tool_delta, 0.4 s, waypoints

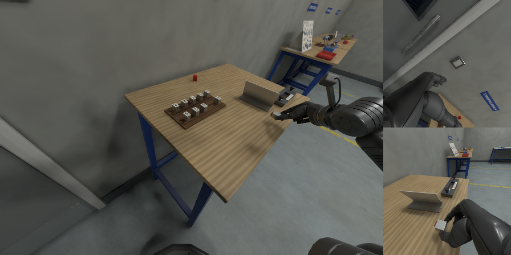R 378 298 395, -44 78 45, 72 0 69, 10, tips 15 27 124, 15 60 125, 7 44 68, -10 40 60, -21 40 54. L -250 -2 126, 46 5 89, 87 -25 -44, 96, tips 15 12 123, 21 -106 124, 4 -106 125, -13 -107 122, -28 -104 102. Base. Camera 348, 7 71 70, 100 -10 0

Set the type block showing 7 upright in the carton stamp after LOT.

R537515461498481473490t502520494i503481493m500500496r500501498l500501498 L499500500
